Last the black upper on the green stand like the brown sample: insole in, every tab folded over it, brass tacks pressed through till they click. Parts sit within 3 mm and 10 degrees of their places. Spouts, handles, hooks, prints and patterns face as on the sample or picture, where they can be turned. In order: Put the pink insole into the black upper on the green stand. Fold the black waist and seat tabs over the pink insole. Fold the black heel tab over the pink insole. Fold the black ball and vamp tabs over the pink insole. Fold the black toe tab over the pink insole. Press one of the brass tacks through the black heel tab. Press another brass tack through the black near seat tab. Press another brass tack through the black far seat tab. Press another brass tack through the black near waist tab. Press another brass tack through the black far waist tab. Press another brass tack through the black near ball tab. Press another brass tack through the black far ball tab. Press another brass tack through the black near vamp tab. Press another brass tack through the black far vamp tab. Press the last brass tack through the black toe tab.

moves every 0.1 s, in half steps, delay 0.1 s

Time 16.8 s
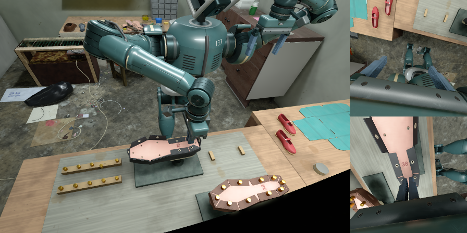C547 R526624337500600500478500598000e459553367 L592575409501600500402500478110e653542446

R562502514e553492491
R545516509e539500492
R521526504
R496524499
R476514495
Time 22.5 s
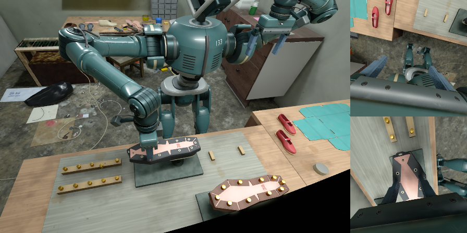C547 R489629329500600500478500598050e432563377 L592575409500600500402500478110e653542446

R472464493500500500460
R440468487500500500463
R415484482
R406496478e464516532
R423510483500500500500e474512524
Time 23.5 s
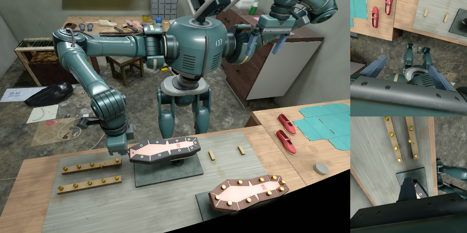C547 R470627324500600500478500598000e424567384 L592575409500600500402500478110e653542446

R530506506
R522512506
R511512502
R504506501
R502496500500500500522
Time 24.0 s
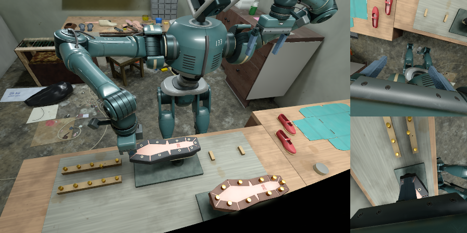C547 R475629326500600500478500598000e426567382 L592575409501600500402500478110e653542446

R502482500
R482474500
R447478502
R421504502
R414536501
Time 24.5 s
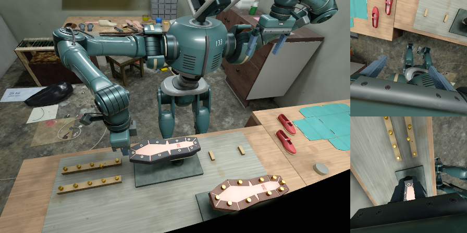C547 R469625326500600500478500598022e424567384 L593575409500600500402500478110e653542446

R420560500
R429572500
R433574501
R437574502e480544520
R445562501
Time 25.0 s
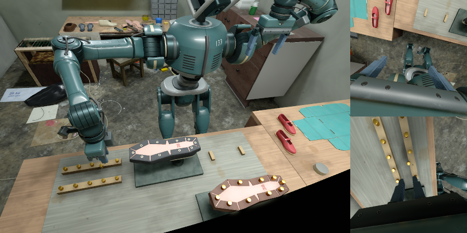C547 R449641326500600500478500598022e416576391 L592575409500600500402500478110e653542446

R459546500
R479524498
R492510502
hold
hold
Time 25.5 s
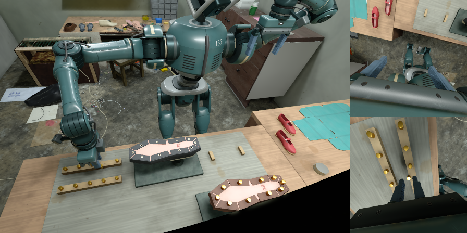C547 R442650326500600500478500598022e413581394 L592575409500600500402500478110e653542446

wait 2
R502514498
R502528498
R502534500
R500526500
R500518500
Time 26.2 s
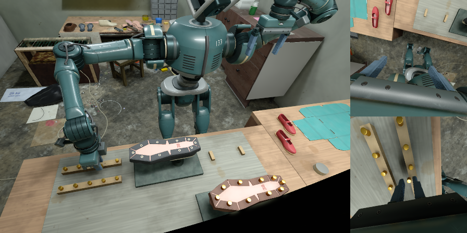C547 R443655326500600500478500598022e414582393 L592575409500600500402500478110e653542446

R500510500
hold
hold
R500500500500500500478
hold
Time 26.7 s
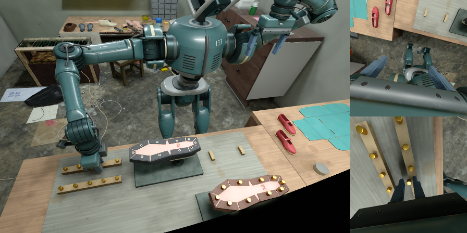C547 R442657326500600500478500598021e414583393 L592575409500600500402500478110e653542446

hold
hold
R500498500
R500484500
R502466500
R511438502
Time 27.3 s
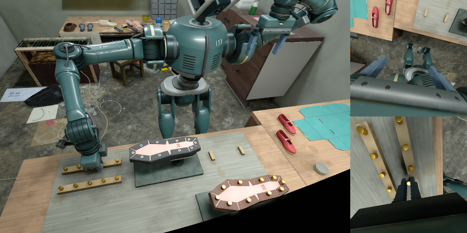C547 R442656326500600500478500598011e414583393 L592575409500600500402500478110e653542446

R521418504
R540410506
R559412509
R569414509e517462482
R575418509
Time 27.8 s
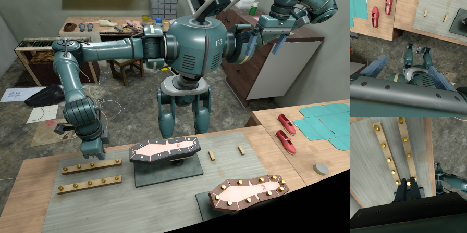C547 R450636327500600500478500598011e414579393 L592575409501600500402500478110e653542446

R584432510
R594452512
R603474514
R609488515
R611498512e550472455
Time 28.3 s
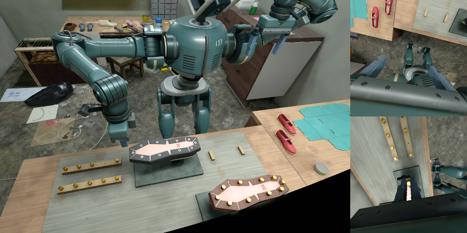C547 R470621330499600500478500598011e422570385 L592575409501600500402500478110e653542446

R609500513e554470456
R609502515500498498500e560476455
R609502515e567478456
R609502515e573478457
R609500513e578480460
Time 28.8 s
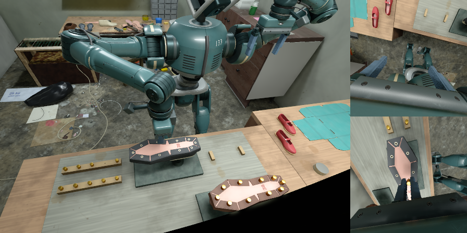C547 R501620334500600500477500597011e437563373 L592575409501600500402501478110e653542446

R607500513e578484464
R598500513e576488471
R575500509
R548502507
R523500504
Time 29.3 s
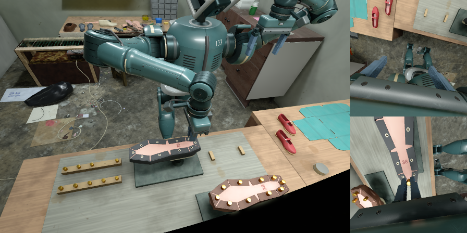C547 R525621337500600500477500597011e457559365 L592575409501600500402500478110e653542446

hold
hold
hold
hold
R500510500
R500518500
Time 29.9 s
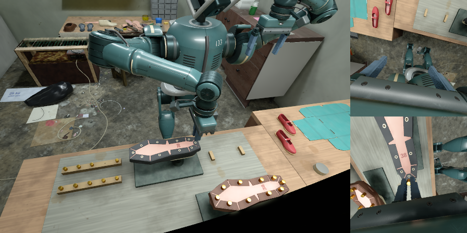C547 R530621338500600500477500597011e459559364 L592575409500600500402500478110e653542446

R498520500
R498516500
R500520500
R500524500
R500518500
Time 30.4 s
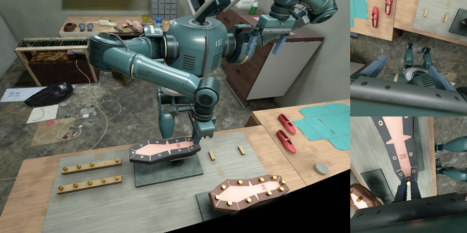C547 R529625338500600500477500597011e459561363 L592575409500600500402500478110e653542446

R500510500
hold
hold
R500512500
R500518500
hold
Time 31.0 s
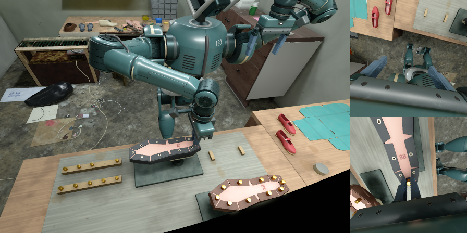C547 R529627338500600500477500597011e459561363 L592575409501600500402500478110e653542446

hold
hold
R500512500
R500514500
R500516500
hold
R500510500
R500502500
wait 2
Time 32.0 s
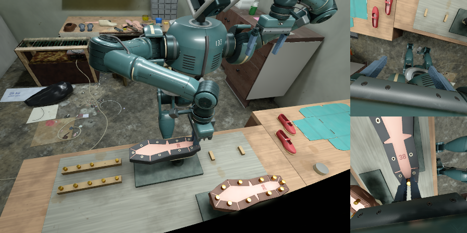C547 R529628338500600500477500597011e459562363 L592575409500600500402500478110e653542446

hold
R500500500500500500512
hold
hold
hold
R496492499
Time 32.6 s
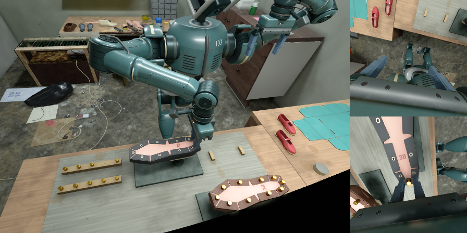C547 R529628338500600500477500597023e459562363 L592575409500600500402500478110e653542446

R489476498500498500500
R465472497500494500500
R425482495500490500500e436494527
R394496493500488500500
R382500491500488500500
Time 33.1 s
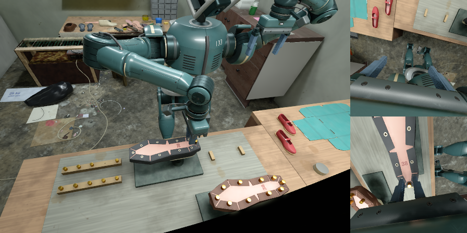C547 R522624337500600500473500596023e452561366 L593575409500600500402500478110e653542446

R382500491500488500500
R382500491500488502500
R382500491500488502500
R382500493500488502500e432524557
R382500491500488500500e440524557
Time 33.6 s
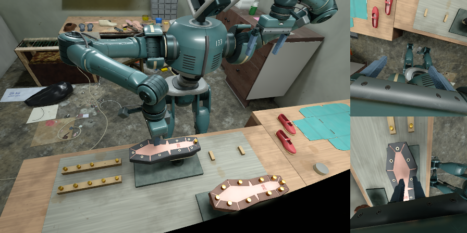C547 R491624335500600500463500593023e429567378 L592575409500600500402500478110e653542446

R384504491500488500500e446528556
R394524493500488502500
R413556493500486502500
R436586495500486502500
R454604495500488502500
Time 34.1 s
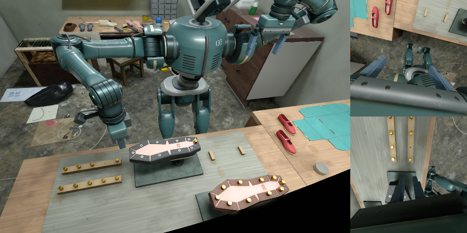C547 R464629333501600500453500588023e416575391 L592575409500600500402500478110e653542446

R471594498500490500500
R481572498500492500500
R489542498
R496518499
hold
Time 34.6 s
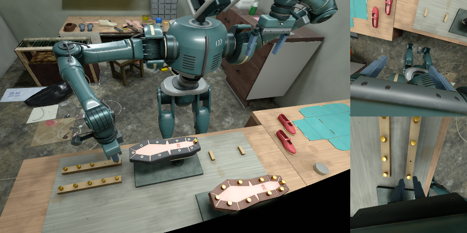C547 R456649332500600501446500584023e414582393 L592575409500600500402500478110e653542446

hold
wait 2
R500514500
R500528500
R500532500
R500526500e503498495
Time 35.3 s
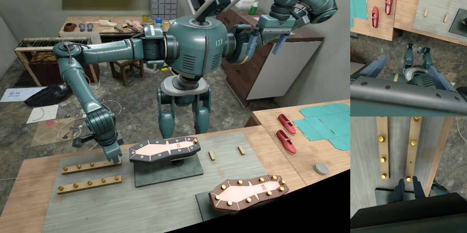C547 R456652332500600500446500584023e414582393 L592575409500600500402500478110e653542446

R500518500
R502510500
R500504500
hold
R500500500500500500478
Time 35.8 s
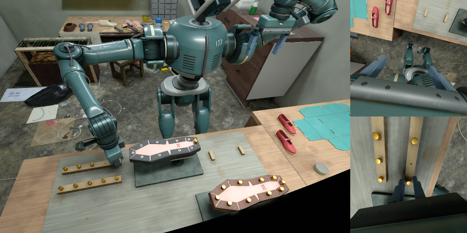C547 R456657332500600500446500584023e415582392 L592575409501600500402500478110e653542446

hold
hold
hold
R500496500
R500484500
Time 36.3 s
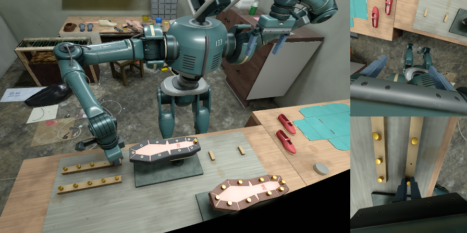C547 R456657332500600500446500584011e415582392 L592575409500600500402500478110e653542446

R500466500500504500500
R502438500500506500500
R506416501500508500500
R515400503500510500500
R524396505500512500500
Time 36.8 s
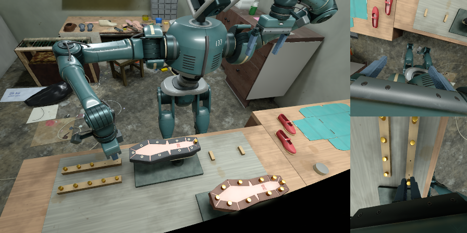C547 R456645332500600500449500586011e414581393 L592575409500600500402500478110e653542446

R540402506500512500500e514464487
R555414507502512500500
R577440509502512500500
R594466512500510500500
R605488514500510500500
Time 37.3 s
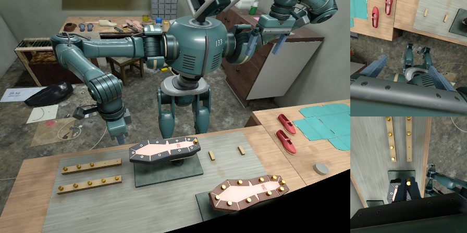C547 R466623333500600500458500591011e418572389 L592575409500600500402500478110e653542446

R609498513500512500500e550466453
R611502514500512498500e558466452
R609500515500512498500e562470453
R607500515500510498500e568474454
R607502513500510500500
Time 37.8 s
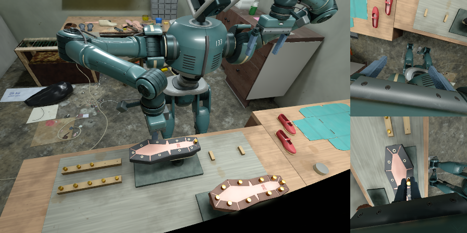C547 R496620338500600500468500595011e432564377 L592575409501600500402500478110e653542446

R604502512500510500500
R596500511500510498500
R573500510500508498500
R548500507500506498500
R523500504
